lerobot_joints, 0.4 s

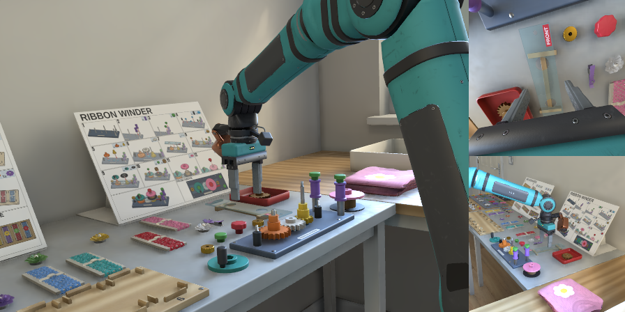R joints 20 15 94 0 71 -25, 753 -258 55, 0 0 -100, -7 100 0, 70. Camera -60 538 311, 72 -68 -15, -69 -72 -6
{"j1.pos": 20.5, "j2.pos": 15.5, "j3.pos": 93.7, "j4.pos": 0.2, "j5.pos": 70.6, "j6.pos": -24.5, "grip.pos": 63}

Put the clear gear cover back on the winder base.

{"j1.pos": 20.5, "j2.pos": 16.2, "j3.pos": 93.9, "j4.pos": 0.2, "j5.pos": 69.8, "j6.pos": -22.7, "grip.pos": 63}
